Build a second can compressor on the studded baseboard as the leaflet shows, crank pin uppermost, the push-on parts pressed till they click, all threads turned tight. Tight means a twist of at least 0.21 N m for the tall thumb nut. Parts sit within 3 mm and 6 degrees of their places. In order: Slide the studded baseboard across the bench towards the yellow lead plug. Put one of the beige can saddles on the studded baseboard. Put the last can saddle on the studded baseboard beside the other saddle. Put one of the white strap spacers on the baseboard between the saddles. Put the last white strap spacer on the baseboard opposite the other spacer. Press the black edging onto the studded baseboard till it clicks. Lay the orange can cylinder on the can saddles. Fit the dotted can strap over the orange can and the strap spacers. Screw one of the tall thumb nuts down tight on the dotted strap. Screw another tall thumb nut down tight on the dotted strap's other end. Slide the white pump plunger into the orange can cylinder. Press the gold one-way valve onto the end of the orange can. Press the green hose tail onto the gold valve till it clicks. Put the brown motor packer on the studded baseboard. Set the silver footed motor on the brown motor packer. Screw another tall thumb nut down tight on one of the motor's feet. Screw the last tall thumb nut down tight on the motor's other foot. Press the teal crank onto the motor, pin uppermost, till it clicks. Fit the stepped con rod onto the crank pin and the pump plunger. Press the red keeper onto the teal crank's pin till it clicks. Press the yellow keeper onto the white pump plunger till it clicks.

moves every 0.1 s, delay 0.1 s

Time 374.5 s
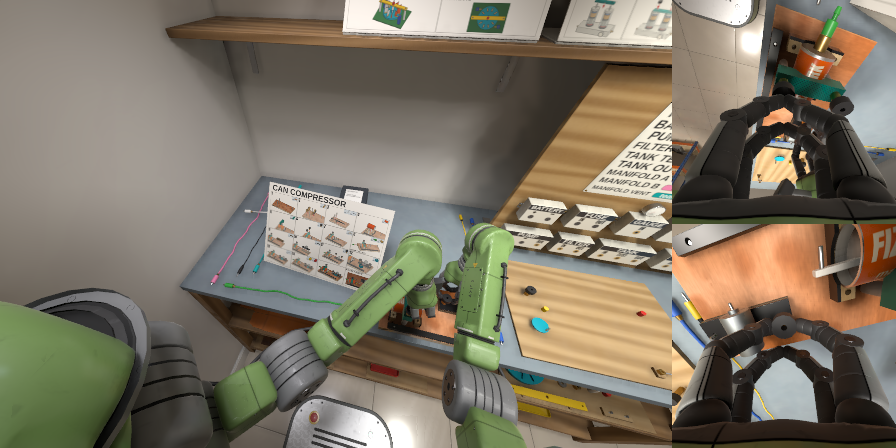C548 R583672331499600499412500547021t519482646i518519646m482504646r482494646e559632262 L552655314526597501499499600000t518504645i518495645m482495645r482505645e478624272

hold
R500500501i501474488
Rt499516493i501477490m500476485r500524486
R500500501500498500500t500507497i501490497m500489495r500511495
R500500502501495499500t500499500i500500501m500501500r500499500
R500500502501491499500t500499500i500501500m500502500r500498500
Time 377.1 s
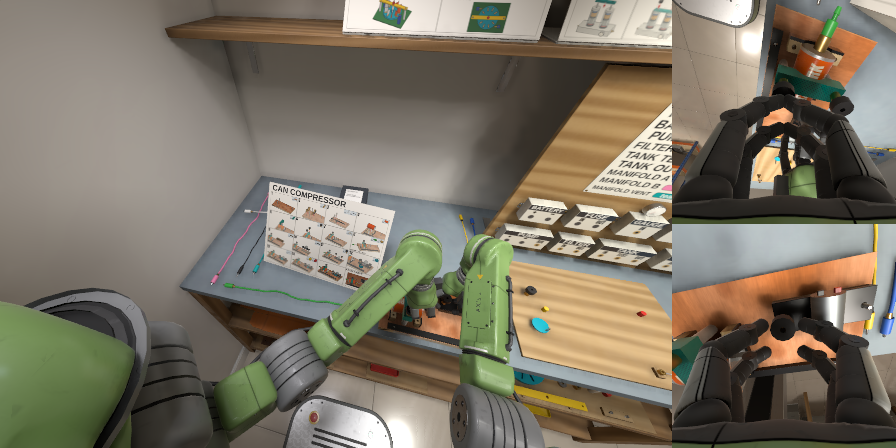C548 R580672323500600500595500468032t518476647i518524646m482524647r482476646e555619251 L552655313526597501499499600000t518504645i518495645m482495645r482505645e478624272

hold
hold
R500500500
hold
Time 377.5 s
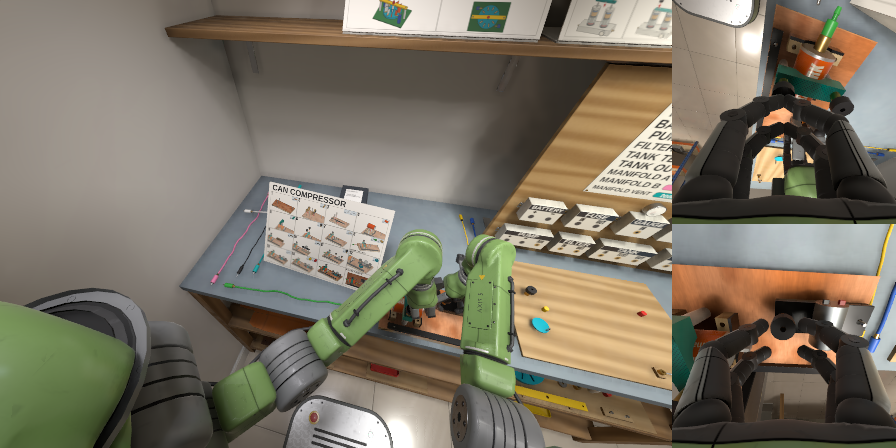C548 R580672323500600500599500484032t518476647i518524646m482524647r482476646e555620251 L552655313526597501499499600000t518504645i518495645m482495645r482505645e478623271

hold
hold
R500501501
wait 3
R500500500500501500500t500505500i500496500m500496500r500504500
R500500500500502500500t500506500m500495500
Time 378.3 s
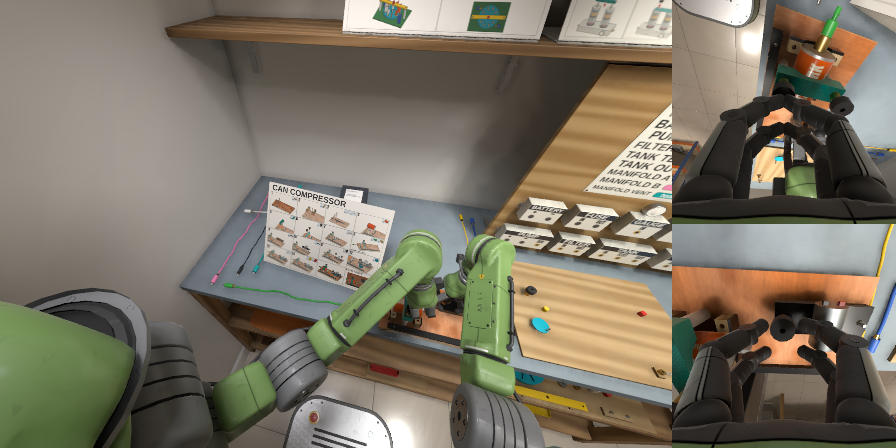C548 R581672323500600500599500484032t518476647i518524646m482524647r482476646e555620251 L552655313526597501499499600000t518504645i518495645m482495645r482505645e478623271

R499499500500503500500t500506500i500496500m500495500r500504500
R499499500500505500500t500501499i500496500m500495500r500504500
R499500500500509500500t500500499i500496500m500495500r500504500
R499500501500514500500t500502499i500499500m500499500r500502500
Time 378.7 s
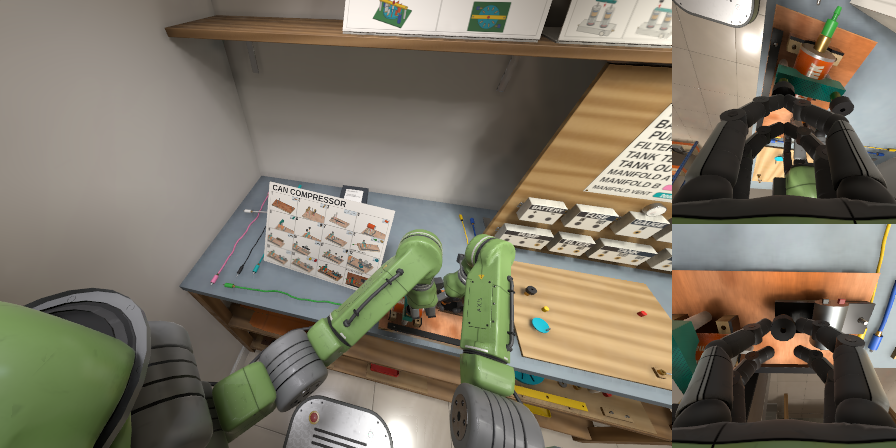C548 R580672323500600500598500479024t518480647i518520646m482519647r482481646e555620251 L552655313526597501499499600000t518504645i518495645m482495645r482505645e478623271

R497500501500522500500t500511497i500491497m500490496r500509497
R496500502500532500500t500519493i500480491m500481491r500519491
R495500503500543500500t500523490i500472487m500474487r500525487
R496499505500551500500m500482491r500518491
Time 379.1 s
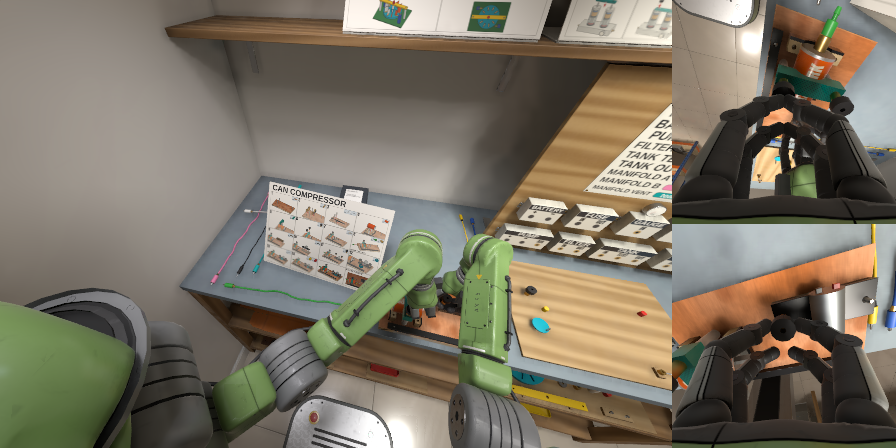C548 R579672323500600500586500449021t518481647i518518646m482508643r482491643e555622252 L552655313526597501499499600000t518504645i518495645m482495645r482505645e478623271

R496499506500555500500t500522491i500472487
R497499507500556500500
R499499507500557500500
R500499507500557500500
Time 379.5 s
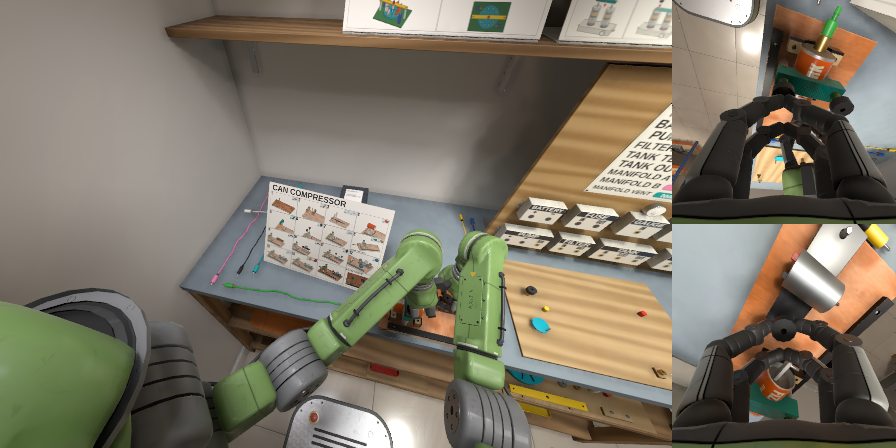C548 R577672326500600500526500404020t518482646i518518646m482505642r482494642e555626254 L552655313526597501499499600000t518504645i518495645m482495645r482505645e478623271

R502499507500556499500t501519492i500474488m500488494r500513494
R503499507500556500500t501518492i500475489m500489495r500511495
R504499507500556500500t501517493i500476490m500490495
R505499506500556500500i500477490m500491495r500510495
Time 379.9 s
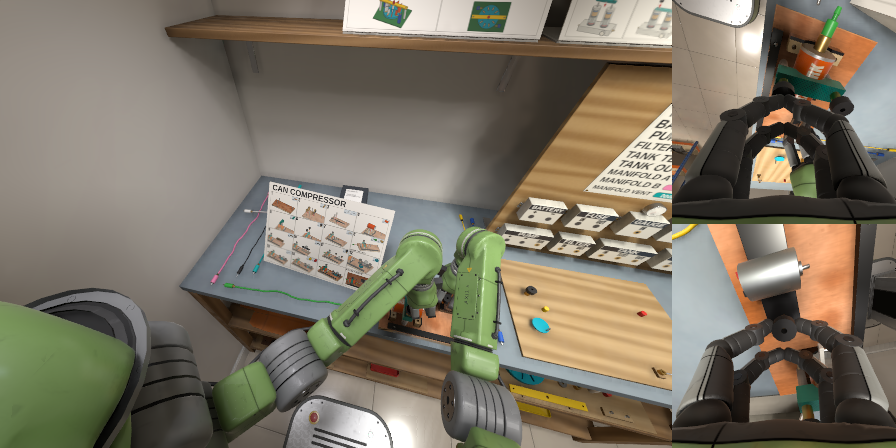C548 R578672329500600500447500415020t518483646i518518646m482505642r482494642e556629258 L552655313526597501499499600000t518504645i518495645m482495645r482505645e478623271

R507499505500556500500t500516494m500491496r500509496
R507499503500556500500i500478491m500492496r500508496
R507499502500555500500t500514494i500478491
R507499501500553500500i500479491m500493497r500507497e503502505
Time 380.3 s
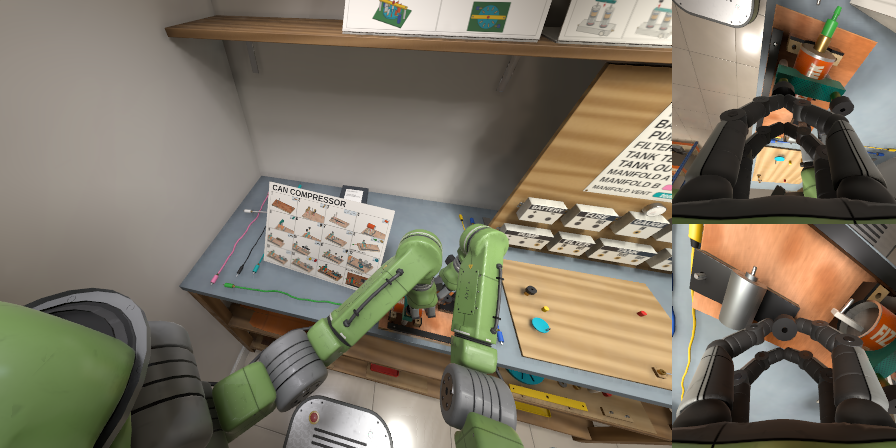C548 R580672331500600500402500481020t519483647i518519646m482505642r482494642e558632261 L552655313526597501499499600000t518504645i518495645m482495645r482505645e478623271

R506499501500543500500t500513495i500480492m500494498e502499502
R504499501500530500500r500506498e501497501
R502499501500515500500i500481492m500494497e501498501
R501499501500505500500r500505498
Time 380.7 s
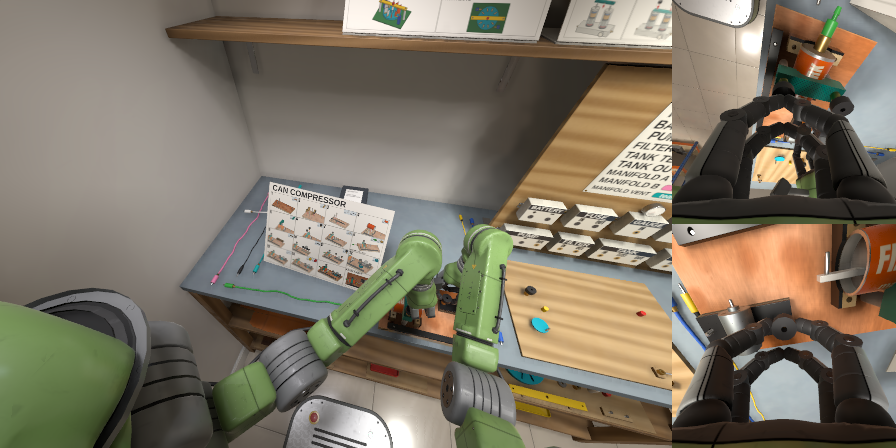C548 R583673331500600500409500542021t519482647i518519646m482505643r482493642e559633262 L552655314526597501499499600000t518504645i518495645m482495645r482505645e478624272

Rt499513495i500482493m500496498
Rt499512495i500483493r500504498
R500500500500500500500
Rm500496498
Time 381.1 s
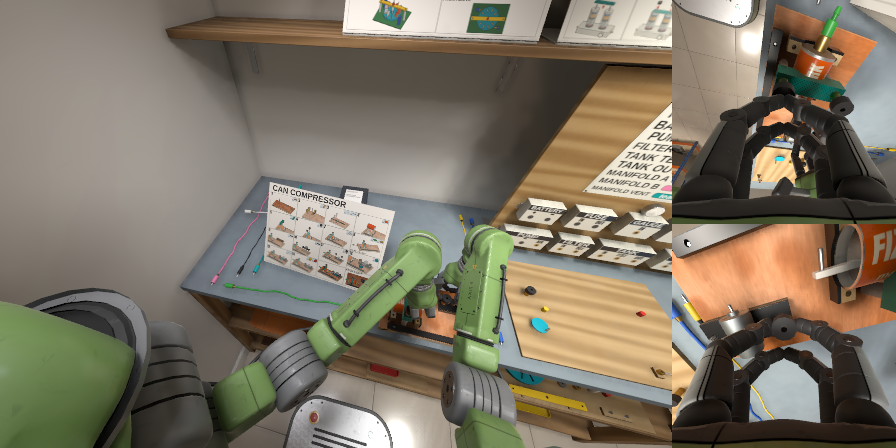C548 R583673330500600500412500547021t519482647i518519646m482506643r482493643e559633262 L552655313526597501499499600000t518504645i518495645m482495645r482505645e478624272

R500500501
hold
Rt500510497i500486495m500497499
R500499502500497500500t500504498i500494498m500499499r500501499
R500499502500495500500t500499500i500501500m500501500r500499500
R499499503500491500500i500501500m500501500r500499500
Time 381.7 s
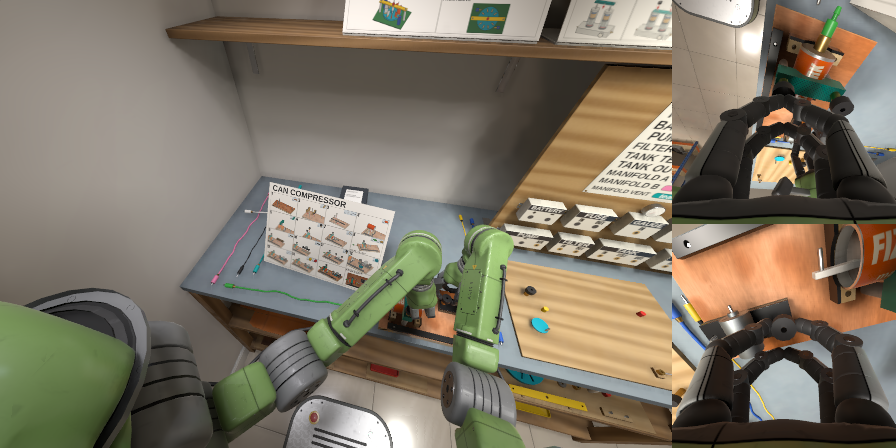C548 R583673330500600500412500547021t519482647i518519646m482506643r482493643e559633262 L552655313526597501499499600000t518504645i518495645m482495645r482505645e478624272

R499499502500487500500t500499500i500502500m500502500r500498500
R497500501500478500500t500498500i500502500m500502500r500498500
R495500501500469500500t500496500i500504500m500505501r500495501
R493500500500458500500t500496500i500505500m500512503r500489503
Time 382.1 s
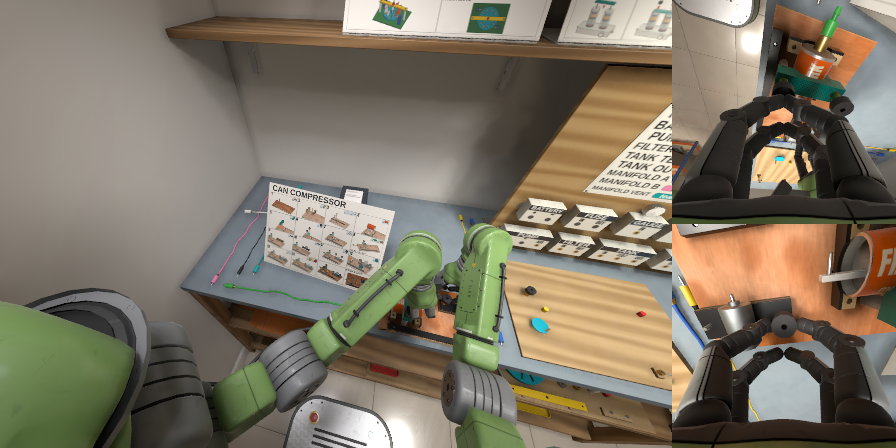C548 R582673331500600500404500528026t519479647i518522647m482508643r482491643e558632262 L552655313526597501499499600000t518504645i518495645m482495645r482505645e477624271

R492500499500450500500i500503500m500512503r500488503
R491500498500446500500i500501500m500510502
R492500496500444500500i500499500m500506501r500494501
R493500494500444500500m500504501
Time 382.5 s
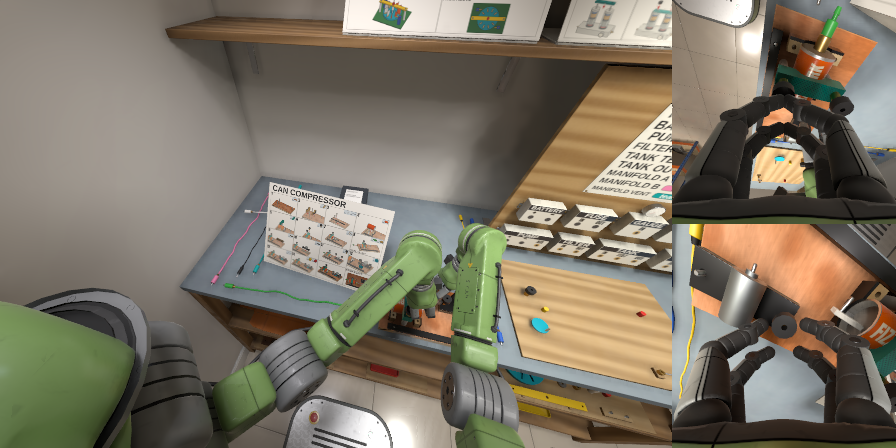C548 R579673331500600499408500461034t519476647i518525647m482520646r482480646e557630260 L552655313526597501499499600000t518504645i518495645m482495645r482505645e478624271

R494500493500444500500
R495500493500444500500
R497500492500444500500
R499500491500444500500
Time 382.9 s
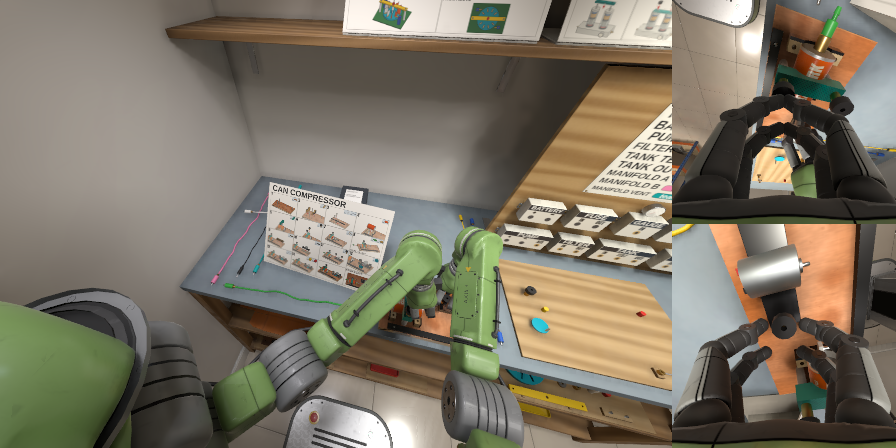C548 R577673328500600500466500406033t519476647i518524647m482523646r482477646e555627257 L552655313526597501499499600000t518504645i518495645m482495645r482505645e478624271

R501500491500444500500
R503500492500444500500
R504500493500443500500
R506500494500443500500
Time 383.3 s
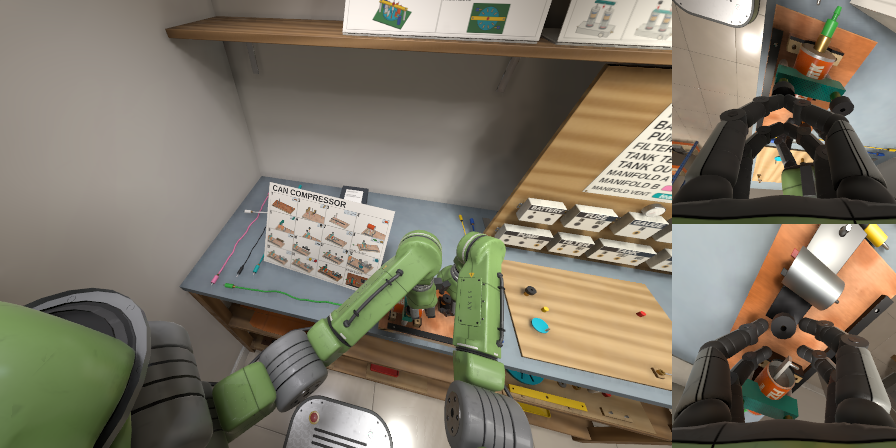C548 R577673325500600500546500411033t519476647i518524647m482523646r482477646e554624252 L552655313526597501499499600000t518504645i518495645m482495645r482505645e478624271

R507500495500445500500
R506500496499455500500e501496498
R504500498499468500500
R502500500500482500500
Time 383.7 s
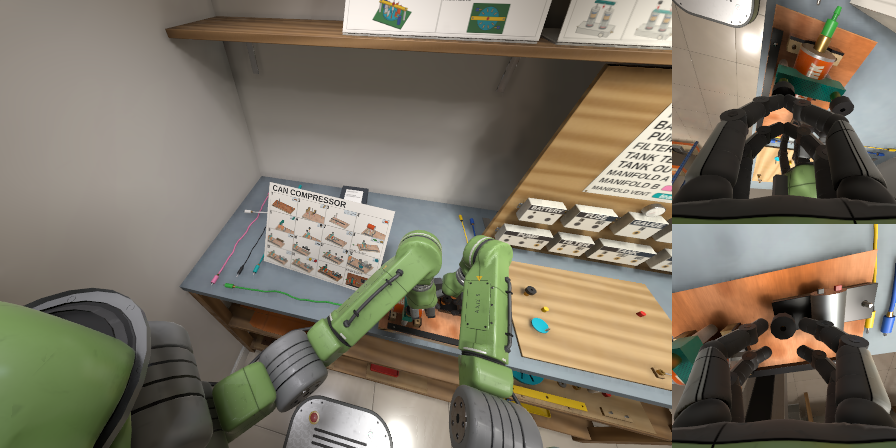C548 R580673323500600500595500468033t519476647i518524647m482523646r482477646e555620251 L552655313526597501499499600000t518504645i518495645m482495645r482505645e478624271

R501500500500493500500
hold
hold
R499500500500501500500t500503499i500498500m500499500r500501500
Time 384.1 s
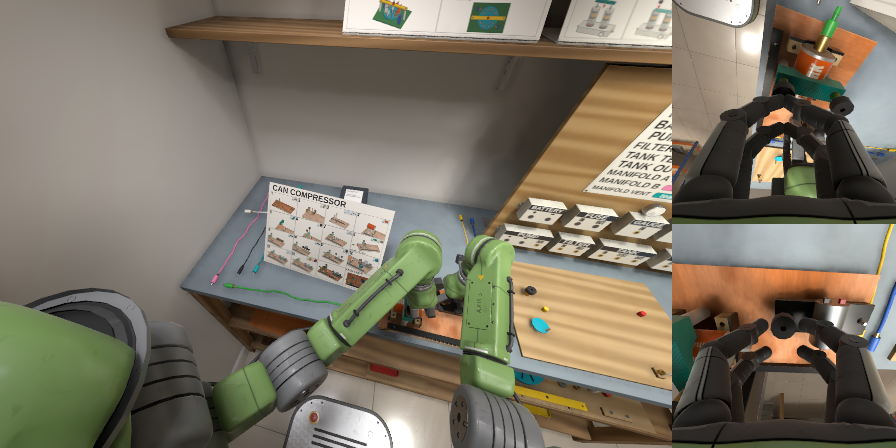C548 R580673322500600500599500484033t519476647i518524647m482523646r482477646e555620251 L552655313526597501499499600000t518504645i518495645m482495645r482505645e478623271

R499500500500502500500t500506499i500495500m500495500r500504500
R499500500500504500500i500495500
R499500500500505500500t500504500i500495500m500495500r500504500
R499500500500508500500t500499500i500499500m500495500r500504500
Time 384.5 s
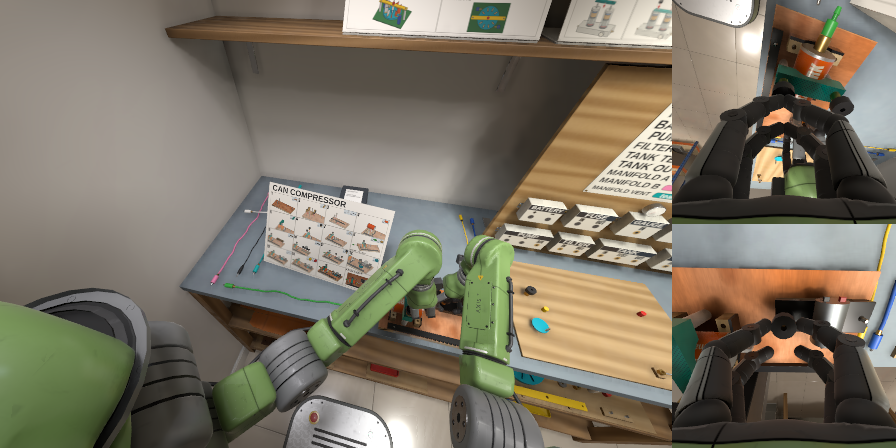C548 R580673322500600500598500480025t519480646i518521647m482519646r482480646e555620251 L552655313526597501499499600000t518504645i518495645m482495645r482505645e478623271

R498500501500513500500r500504500
R497500502500523500500t500501500i500498499m500499500r500499500
R495500502500533500500t500509498i500487496m500490496r500509497
R494500503500543500500t500517494i500476490m500480490r500520491
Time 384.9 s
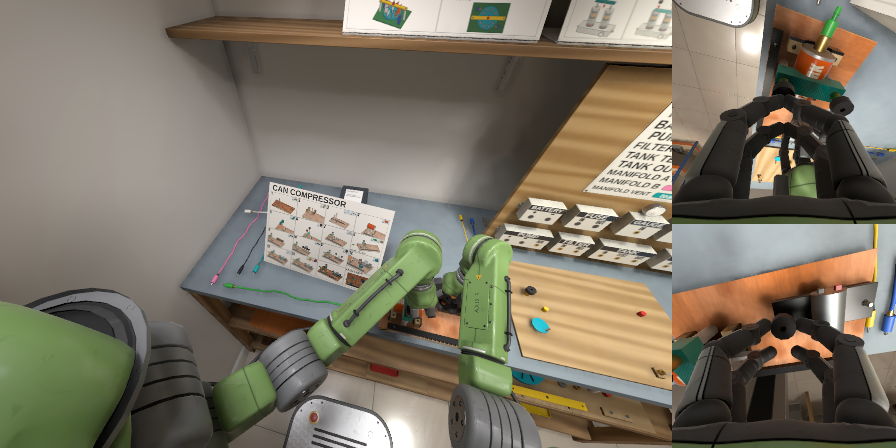C548 R579673323500600500589500455024t519480647i518520647m482516646r482483646e555621251 L552655313526597501499499600000t518504645i518495645m482495645r482505645e478623271

R494499506500551500500t500521491i500470486m500474486r500526487
R495499507500555500500m500483491r500518491
R496499508500556500500t500521491i500470486m500484492r500516492
R498500508500556500500
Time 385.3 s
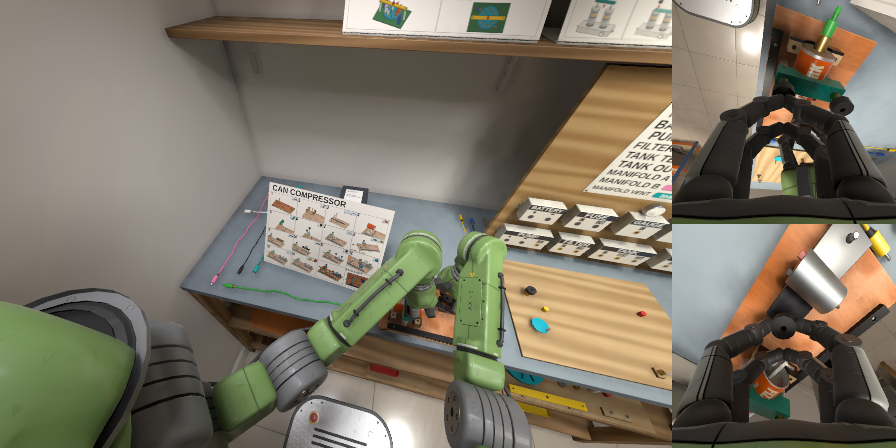C548 R577673325500600500535500406020t518482646i518518646m482504641r482494642e555625253 L552655313526597501499499600000t518504645i518495645m482495645r482505645e478623271

R500499509500556500500
R502499508500556499500
R503499508500556499500t500519492i500472487m500486493r500515493
R505500507500556500500
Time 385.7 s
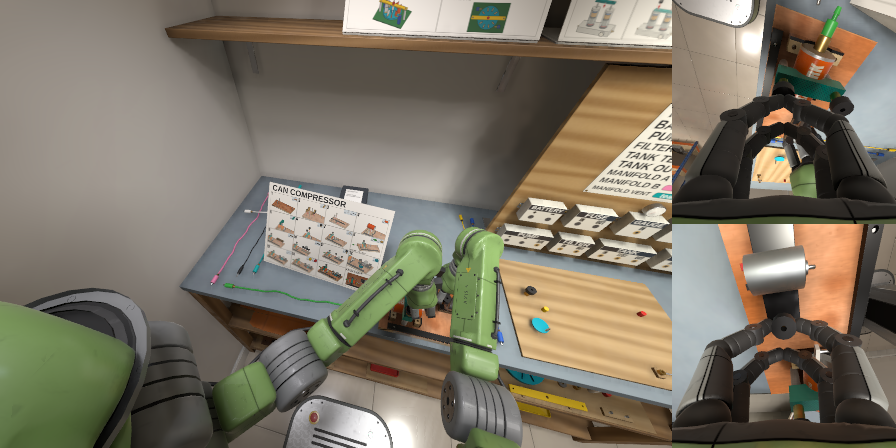C548 R577673329500600499456500410020t518482646i518518646m482504642r482493642e556628257 L552655313526597501499499600000t518504645i518495645m482495645r482505645e478623271

R506500506500556500500t500518493i500473488m500487494r500513494
R507499505500556500500i500474489m500488494
R508499503500556500500t500517493i500475489m500489494r500512494
R508500501500556500500t500516494i500476490m500490495r500511495
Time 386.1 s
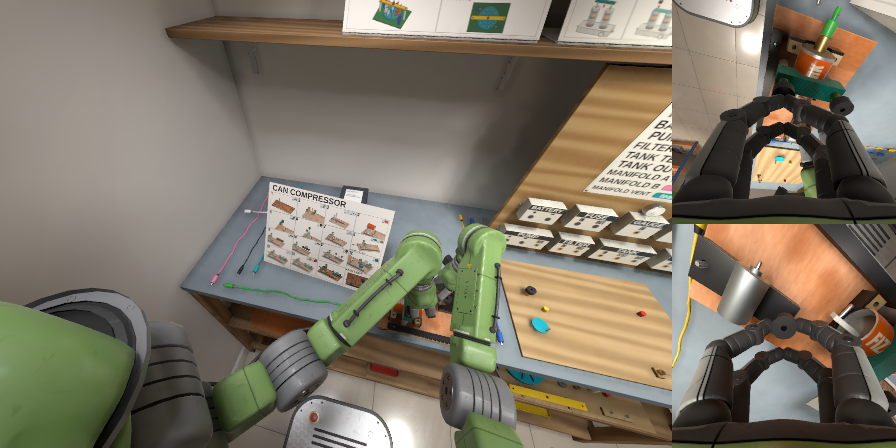C548 R580673331499600500404499471020t518482646i518518646m482504642r482493643e557632261 L552655313526597501499499600000t518504645i518495645m482495645r482505645e478623271

R508500500500554499500t500515494i500477491m500491496r500510496e503503503
R506500499500543499500i500478491m500492496r500509496e502500500
R504500499500529500500t500514494i500479491r500508496
R502500500500515500500t500514495i500480492m500493497
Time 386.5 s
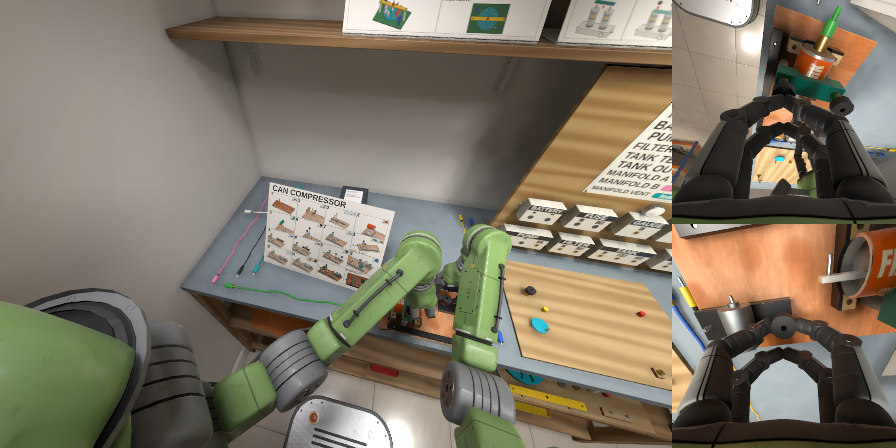C548 R583673331500600500408500538020t518482647i518518647m482505642r482493643e558634262 L552656313526597501499499600000t518504645i518495645m482495645r482505645e478624271

Rt500513495r500507497
Rm500494497
R500500500i500481493
R500500500500500500500
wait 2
